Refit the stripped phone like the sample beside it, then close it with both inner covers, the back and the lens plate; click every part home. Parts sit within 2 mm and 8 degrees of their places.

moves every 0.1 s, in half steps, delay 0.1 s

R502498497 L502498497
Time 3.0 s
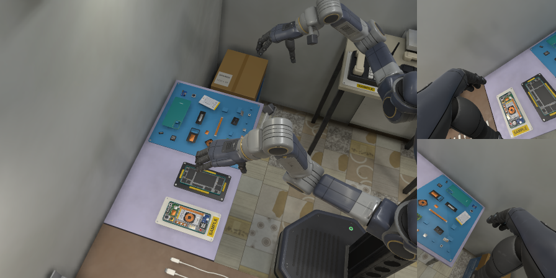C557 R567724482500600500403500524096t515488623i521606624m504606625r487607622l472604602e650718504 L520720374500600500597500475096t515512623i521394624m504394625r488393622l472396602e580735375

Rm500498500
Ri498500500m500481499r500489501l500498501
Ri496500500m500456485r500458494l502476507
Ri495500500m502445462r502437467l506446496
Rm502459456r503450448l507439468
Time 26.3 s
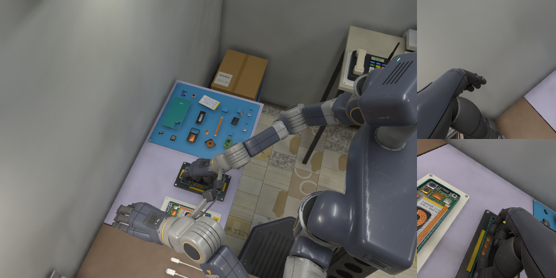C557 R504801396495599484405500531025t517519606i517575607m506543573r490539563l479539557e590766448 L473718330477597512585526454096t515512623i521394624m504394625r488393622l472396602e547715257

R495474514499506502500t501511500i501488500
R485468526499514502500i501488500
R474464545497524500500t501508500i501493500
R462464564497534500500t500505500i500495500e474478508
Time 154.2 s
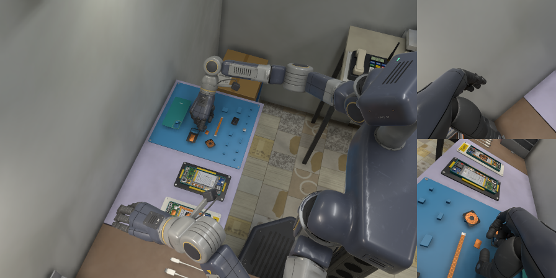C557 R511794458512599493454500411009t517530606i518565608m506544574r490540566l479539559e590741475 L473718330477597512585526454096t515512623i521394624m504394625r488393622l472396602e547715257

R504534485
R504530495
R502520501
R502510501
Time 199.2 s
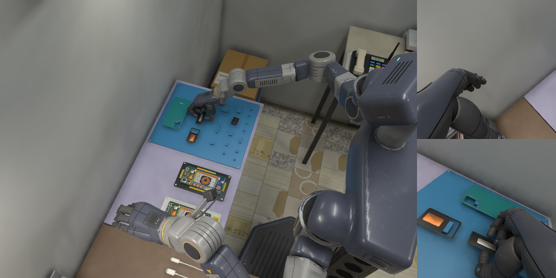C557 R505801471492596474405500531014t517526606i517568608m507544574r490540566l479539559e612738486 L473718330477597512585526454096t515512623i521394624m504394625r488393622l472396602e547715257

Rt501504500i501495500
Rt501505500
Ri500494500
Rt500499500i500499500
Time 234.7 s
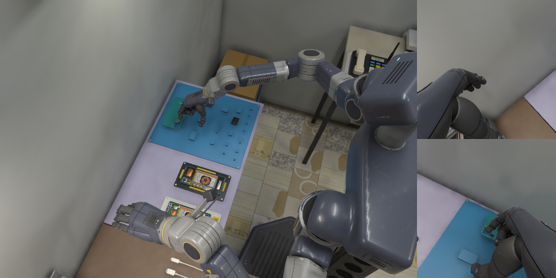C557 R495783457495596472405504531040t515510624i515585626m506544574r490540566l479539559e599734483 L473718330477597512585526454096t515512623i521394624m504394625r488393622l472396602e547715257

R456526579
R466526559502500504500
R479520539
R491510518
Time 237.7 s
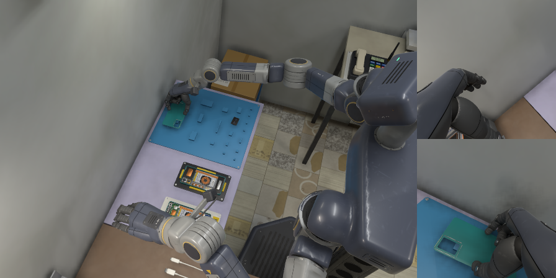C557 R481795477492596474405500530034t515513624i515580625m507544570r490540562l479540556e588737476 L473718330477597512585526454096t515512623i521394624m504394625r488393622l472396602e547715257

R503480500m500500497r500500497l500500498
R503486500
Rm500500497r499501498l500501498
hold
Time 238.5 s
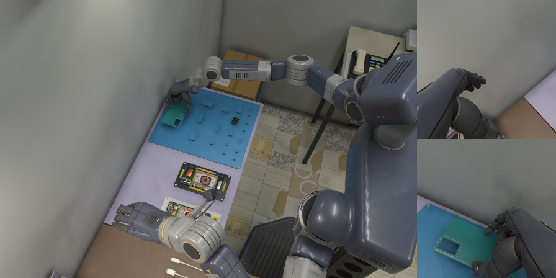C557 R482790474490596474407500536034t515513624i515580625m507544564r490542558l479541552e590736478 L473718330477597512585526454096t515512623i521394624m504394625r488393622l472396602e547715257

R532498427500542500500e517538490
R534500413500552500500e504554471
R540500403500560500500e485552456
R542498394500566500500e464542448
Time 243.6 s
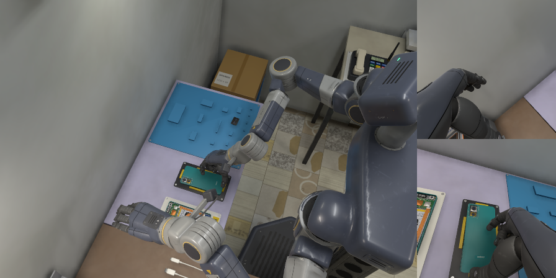C557 R517790399495595470417513554048t515503625i515590625m507544574r490540566l479539560e576730470 L473718330477597512585526454096t515512623i521394624m504394625r488393622l472396602e547715257

R507498498498468499500e512484517
R503498500498484499500
hold
R502498501500500500500
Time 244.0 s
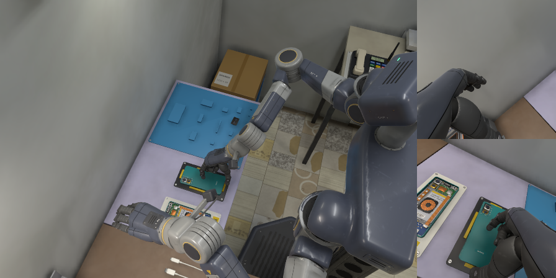C557 R519790399505595469406515531048t515503625i515590625m507544574r490540566l479539560e579726475 L473718330477597512585526454096t515512623i521394624m504394625r488393622l472396602e547715257

hold
R503502500
R503512500
R504520498
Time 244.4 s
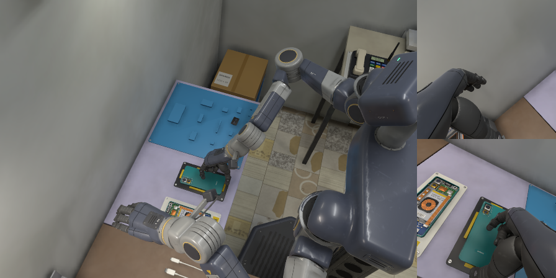C557 R519791399506595469406515530048t515503625i515590625m507544574r490540566l479539560e579726475 L473718330477597512585526454096t515512623i521394624m504394625r488393622l472396602e547715257

R503516500
R503512500
R504516501
R509526502
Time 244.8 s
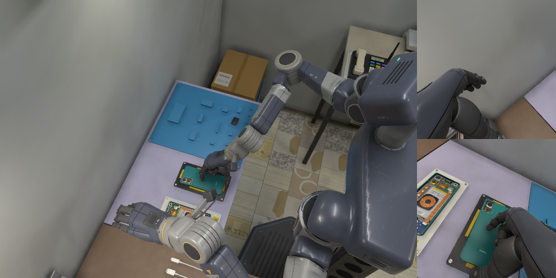C557 R519794398505595469406515530048t515503625i515590625m507544574r490540566l479539560e580729474 L473718330477597512585526454096t515512623i521394624m504394625r488393622l472396602e547715257

R512534501
R513540500
R511540498
Ri498501501
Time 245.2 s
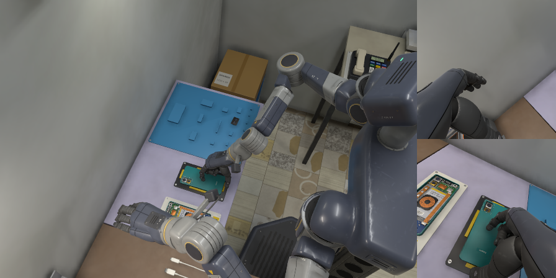C557 R519794398500595470405510531048t515503625i516590625m507544574r490540566l479539560e581731474 L474718330477597512585526454096t515512623i521394624m504394625r488393622l472396602e547715257

R510538500
hold
R510540500
R510544500i498502501
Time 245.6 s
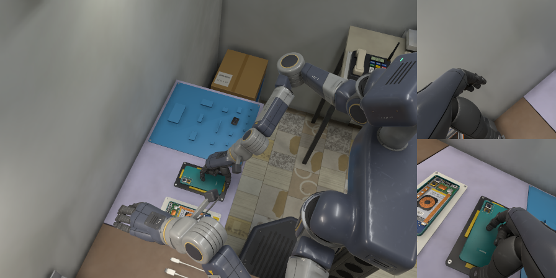C557 R519794398499595470405508531048t515503625i516589625m507544574r490540566l479539560e582731474 L474718330477597512585526454096t515512623i521394624m504394625r488393622l472396602e547715257

R513548500e493506492
R513550500i498503501
hold
hold
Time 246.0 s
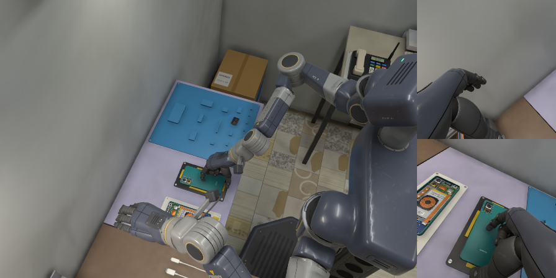C557 R519795398497595470405507531048t515503625i515590626m507544574r490540566l479539560e582731474 L474718330477597512585526454096t515512623i521394624m504394625r488393622l472396602e547715257

Ri498502500
hold
hold
R509552502
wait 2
R503524502
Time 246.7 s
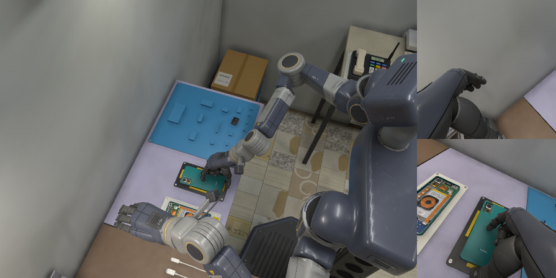C557 R519795398496596471405506531048t515503625i515590626m507544574r490540566l479539560e582732474 L474717330477597512585526454096t515512623i521394624m504394625r488393622l472396602e547715257

R498500503
R495494504i498500499
R499492504e493480502
R501484516
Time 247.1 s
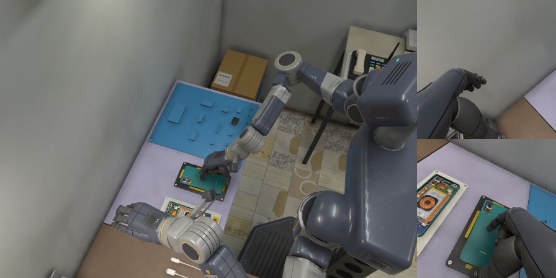C557 R518794398504595470406513531048t515503625i514590626m507544574r490540566l479539560e580730474 L472718330478597512585526454096t515512623i521394624m504394625r488393622l472396602e547715257

R499474529i501500500
R495478534
R493488530
R494494518i501499500
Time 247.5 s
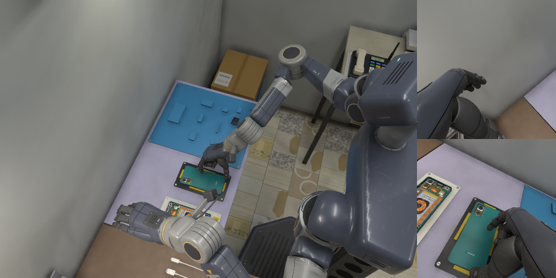C557 R517789404505595469406515531049t515503625i514591625m507544574r490540566l479539560e582725477 L473718330477597512585526454096t515512623i521394624m504394625r488393622l472396602e547715257

hold
hold
hold
hold
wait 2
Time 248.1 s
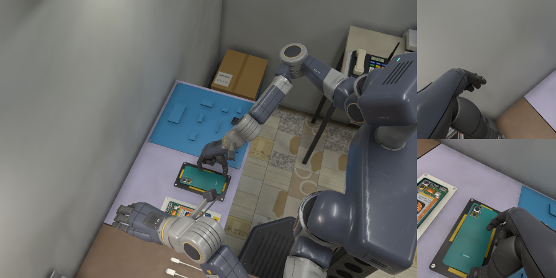C557 R517789406506595469406515531048t515503625i515590625m507544574r490540566l479539560e583724478 L473718330477597512585526454096t515512623i521394624m504394625r488393622l472396602e547715257

R502502501
hold
hold
hold
R506500505500486500500
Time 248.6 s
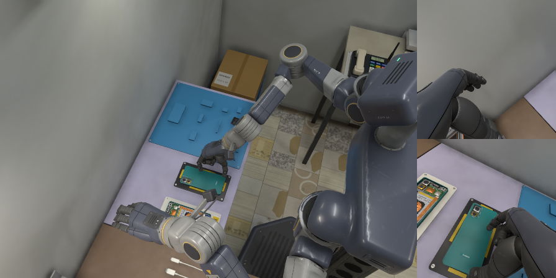C557 R517789406506595469406515531048t515503625i515590625m507544574r490540566l479539560e583725478 L473718330477597512585526454096t515512623i521394624m504394625r488393622l472396602e547715257

R511500508500472500500
R513498512500456500500e517466520
R516500515500442500500
R517500518500436500500e514454518
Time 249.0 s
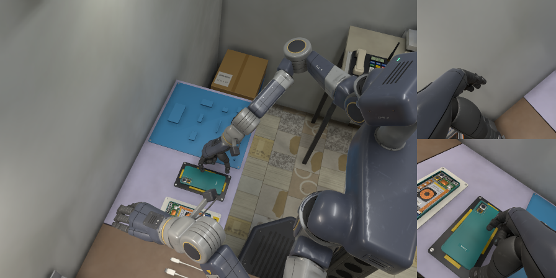C557 R519789408514595472401516505048t515503625i515590625m507544574r490540566l479539560e586721481 L473718330477597512585526454096t515512623i521394624m504394625r488393622l472396602e547715257

R517498518500434500500
R517496518500434500500
R520498517500432500500
R521500516499428502500
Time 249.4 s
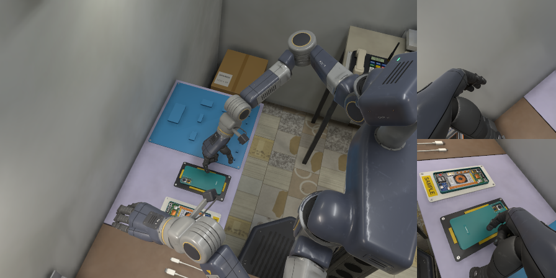C557 R523789412526595482411516457048t515503625i515590625m507544574r490540566l479539560e588715484 L473718330477597512585526454096t515512623i521394624m504394625r488393622l472396602e547715257

R524500515499424502500
R522502514500426500500e480522483
R519506514500434500500e474512481
R516510512500446500500e476510482
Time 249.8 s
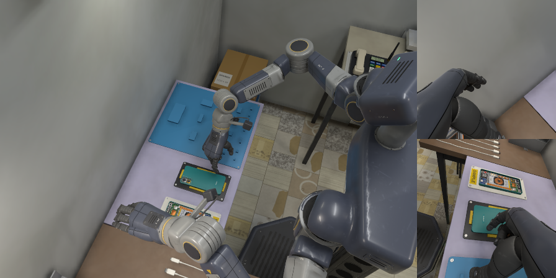C557 R527789416531595498446516417048t515503625i515590625m507544574r490540566l479539560e587722482 L473718330477597512585526454096t515512623i521394624m504394625r488393622l472396602e547715257

R514514508500460500500e479508484
R511512506500476500500e484506488
R505506504e496508495
Re495502496
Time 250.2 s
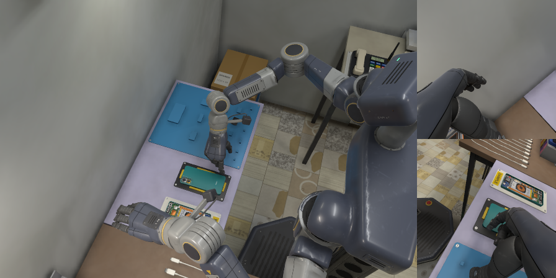C557 R529792418531595505469515406048t515503625i515590625m507544574r490540566l479539560e583724479 L473718330477597512585526454096t515512623i521394624m504394625r488393622l472396602e547715257

hold
hold
R504506501
R503512502
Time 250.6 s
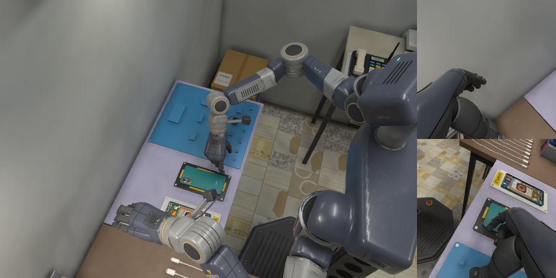C557 R529792418531595506469515406048t515503625i515590625m507544574r490540566l479539560e583724478 L473718330477597512585526454096t515512623i521394624m504394625r488393622l472396602e547715257

R502510501
R503506500
hold
R502500501
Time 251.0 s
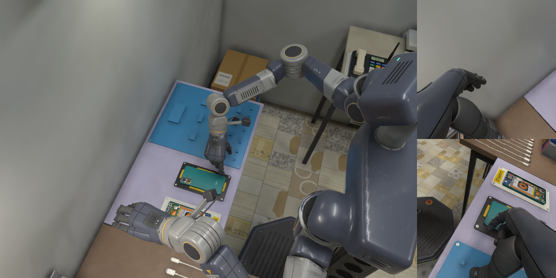C557 R529794418531595506469516406048t515503625i515590625m507544574r490540566l479539560e583725478 L473718330477597512585526454096t515512623i521394624m504394625r488393622l472396602e547715257

R500498500
R502498497
R502498497
hold
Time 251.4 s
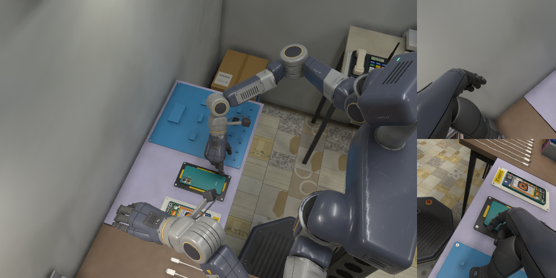C557 R529794417531595506469516406048t515503625i515590625m507544574r490540566l479539560e583725478 L473718330477597512585526454096t515512623i521394624m504394625r488393622l472396602e547715257

hold
R502500501
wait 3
R503498500
hold
R501500498
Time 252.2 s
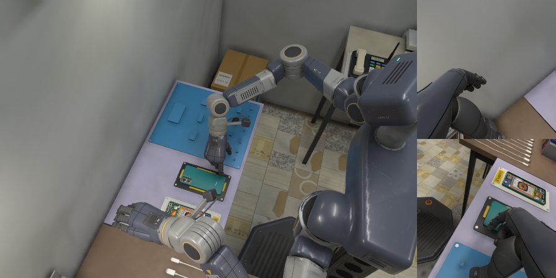C557 R529794417531595506469516406048t515503625i515590625m507544574r490540566l479539560e583725478 L473718330477597512585526454096t515512623i521394624m504394625r488393622l472396602e547715257

hold
hold
hold
hold
R503498500
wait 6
R503498500
R502494501
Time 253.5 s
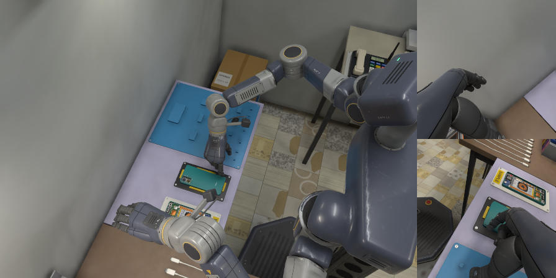C557 R529794417531595506469516406048t515503625i515590625m507544574r490540566l479539560e583725478 L473718330477597512585526454096t515512623i521394624m504394625r488393622l472396602e547715257

R500484500500512500500
R495476496500528500500
R492476491500544500500
R487482488500558500500e518476519
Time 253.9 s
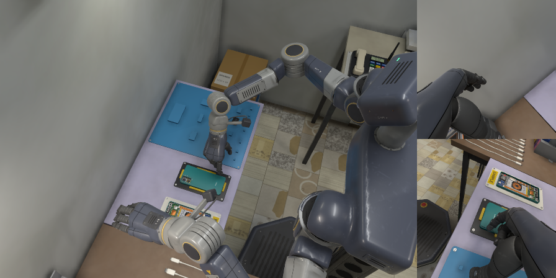C557 R528792416531595504463516408048t515503625i515590625m507544574r490540566l479539560e584724479 L473718330477597512585526454096t515512623i521394624m504394625r488393622l472396602e547715257

R485490486500568500500
R484496485502572501500
R484498485499572502500
R486500485499570502500
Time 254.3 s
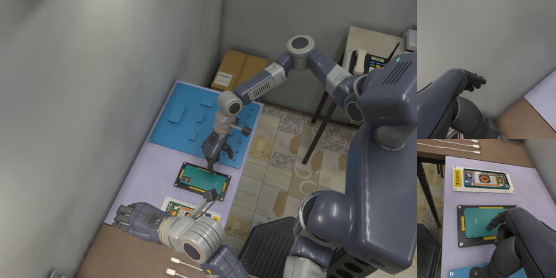C557 R524789413529595488422516440048t515503625i515590625m507544574r490540566l479539560e588718483 L473718330477597512585526454096t515512623i521394624m504394625r488393622l472396602e547715257

R486500485500570500500e498512496
R485498484498570499500e500550490
R485498486499568502500
R485498486500564503500
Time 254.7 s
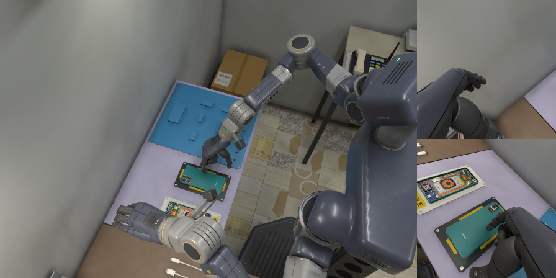C557 R521789409520595476403516481048t515503625i515590625m507544574r490540566l479539560e588720483 L473718330477597512585526454096t515512623i521394624m504394625r488393622l472396602e547715257

R490498487500554500500
R492498491500538500500
R496500495500522500500
hold
